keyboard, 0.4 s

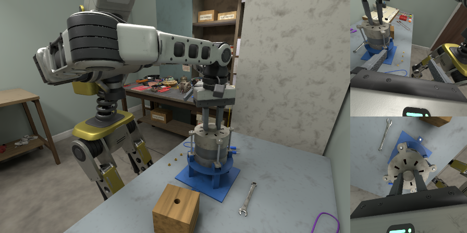R 109 236 477, 1 100 0, -99 1 -14, 29. L 93 228 716, -56 35 -75, -80 0 60, 110. Base. Camera 426, -1 39 92, 100 2 0

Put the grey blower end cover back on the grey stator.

R> a1 f11 x29
